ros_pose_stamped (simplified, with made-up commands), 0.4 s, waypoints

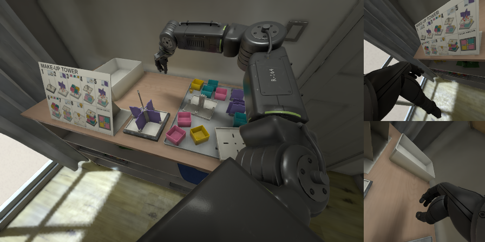R 653 -346 225, 4 -16 -99, 100 9 3, 20, tips 12 23 105, 20 56 105, 5 55 105, -8 34 56, -18 33 50. L 504 264 248, 0 0 -100, -100 0 0, 81, tips 13 10 103, 18 -89 104, 3 -90 105, -11 -90 102, -24 -88 86. Base. Head -38 49. Camera 115 -48 526, 52 -40 -76, -61 -79 0
right_pose: {position: {x: 0.6533, y: -0.3461, z: 0.2248}, orientation: {x: 0.671, y: 0.736, z: -0.046, w: 0.071}}
right_gripper: {position: 0.0197}
right_thumb: {thumb_x: 0.0123, thumb_y: 0.0233, thumb_z: 0.1045}
right_index: {index_x: 0.0203, index_y: 0.0558, index_z: 0.1053}
right_middle: {middle_x: 0.0053, middle_y: 0.0555, middle_z: 0.1050}
right_ring: {ring_x: -0.0082, ring_y: 0.0337, ring_z: 0.0557}
right_little: {little_x: -0.0175, little_y: 0.0332, little_z: 0.0501}
left_pose: {position: {x: 0.5036, y: 0.2641, z: 0.2476}, orientation: {x: 0.707, y: -0.707, z: -0.001, w: 0.001}}
left_gripper: {position: 0.0806}
left_thumb: {thumb_x: 0.0127, thumb_y: 0.0103, thumb_z: 0.1033}
left_index: {index_x: 0.0177, index_y: -0.0890, index_z: 0.1043}
left_middle: {middle_x: 0.0033, middle_y: -0.0895, middle_z: 0.1053}
left_ring: {ring_x: -0.0106, ring_y: -0.0901, ring_z: 0.1021}
left_little: {little_x: -0.0237, little_y: -0.0879, little_z: 0.0857}
base: {forward: 0.0000, left: 0.0000, turn_left: 0.000}
head: {pan: -0.662, tilt: 0.854}

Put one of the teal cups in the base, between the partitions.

right_pose: {position: {x: 0.6441, y: -0.4873, z: 0.1421}, orientation: {x: 0.565, y: 0.814, z: -0.064, w: 0.118}}
right_thumb: {thumb_x: 0.0121, thumb_y: 0.0234, thumb_z: 0.1045}
right_index: {index_x: 0.0203, index_y: 0.0562, index_z: 0.1050}
right_little: {little_x: -0.0182, little_y: 0.0333, little_z: 0.0494}
left_pose: {position: {x: 0.5036, y: 0.2638, z: 0.2477}, orientation: {x: 0.707, y: -0.707, z: -0.001, w: 0.000}}
base: {forward: 0.0000, left: 0.0001, turn_left: 0.000}
head: {pan: -0.660, tilt: 0.853}
